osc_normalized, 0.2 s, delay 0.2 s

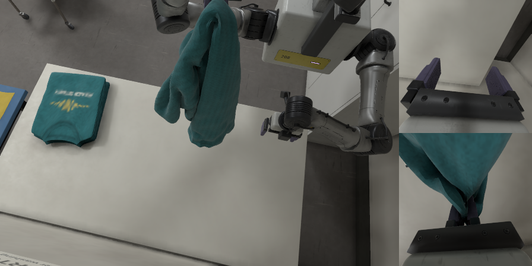R 480 -336 817, 95 16 -26, -17 99 0, 10. L 443 -71 329, 0 0 -100, 0 100 0, 94. Base. Camera 794 -305 1138, -34 -4 -94, -21 98 3

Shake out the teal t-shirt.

[0.002, -0.004, -0.029, -0.003, 0.011, -0.001, 0.88, 0.000, 0.000, 0.000, 0.000, 0.000, 0.000, -1.00, 0.000, 0.000, 0.000]
